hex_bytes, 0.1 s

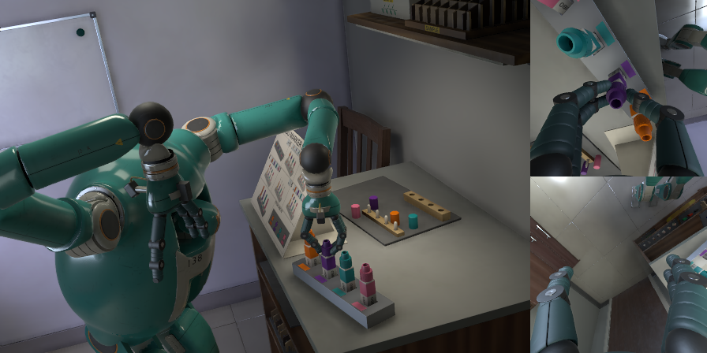R -222 487 920, 0 100 0, 38 0 93, 126, tips 0 -75 146, 12 74 147, -12 74 147. L 46 718 1278, 0 100 0, -99 0 14, 17, tips 0 16 144, 12 -17 146, -12 -17 146. Base. Camera 832, -5 37 93, 99 14 0

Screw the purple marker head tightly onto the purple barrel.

8008008008008008000008008008008008008008008008008008008007F28078F1FC7800800800800800800800800800800800800
